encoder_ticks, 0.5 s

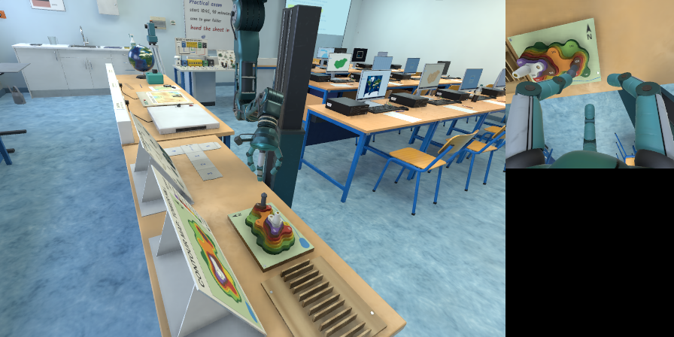R joints -102 -2 122 -20 -83 -152, 50 336 987, 0 3 -100, -35 -94 -3, 63, tips 0 -40 152, 34 20 152, -34 20 152. Torso joints 822. Base. Camera 224 1054 1407, -17 -86 -49, -99 15 7
890,2027,3438,1815,1099,318,63,0,-40,152,34,20,152,-34,20,152,822,0,0,2048

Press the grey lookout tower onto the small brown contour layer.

877,1964,3531,1813,1048,313,63,0,-39,152,34,20,152,-34,19,152,822,0,0,2048
